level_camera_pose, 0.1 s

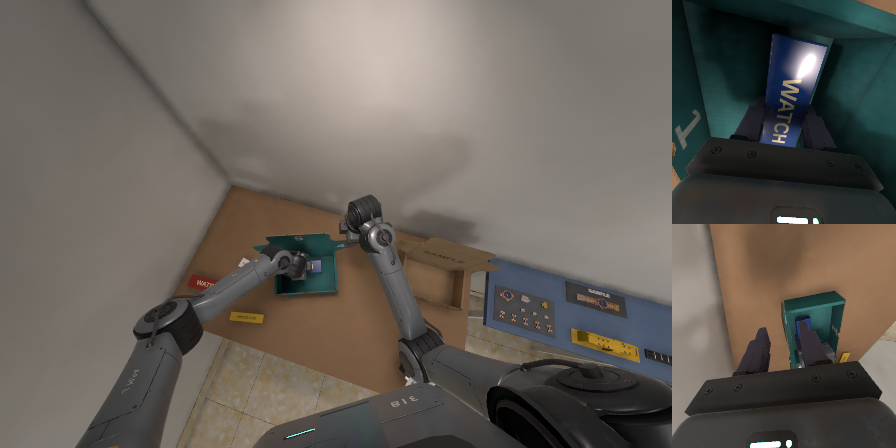R 43 732 235, -14 99 -2, 6 -1 -100, 42. L -138 936 173, -1 99 16, -6 -16 99, 50. Base. Camera 968, 0 93 36, 100 0 0
R511683309486599498506499400042 L466734293499599516494484599050 B500500500

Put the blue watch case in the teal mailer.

L466737294499599516494484599065
